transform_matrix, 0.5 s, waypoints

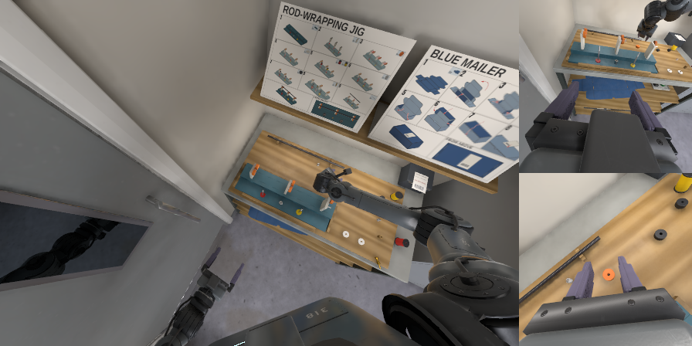R 402 -477 92, 21 -67 -71, -97 -25 -5, 46. L 201 104 201, 60 -68 -42, -75 -66 0, 94. Base. Camera 213 -17 956, 35 -11 -93, -31 -95 0
right matrix: 0.145 -0.967 0.210 0.402 -0.695 -0.251 -0.674 -0.477 0.705 -0.049 -0.708 0.092; gripper: 0.046
left matrix: 0.276 -0.753 0.597 0.201 -0.319 -0.658 -0.682 0.104 0.907 -0.003 -0.422 0.201; gripper: 0.094
base: 0.000 0.000 0.000

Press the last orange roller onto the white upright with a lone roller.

right matrix: 0.187 -0.963 0.194 0.404 -0.657 -0.270 -0.704 -0.476 0.730 0.004 -0.683 0.081
left matrix: 0.276 -0.754 0.596 0.201 -0.319 -0.657 -0.683 0.104 0.907 -0.002 -0.422 0.201
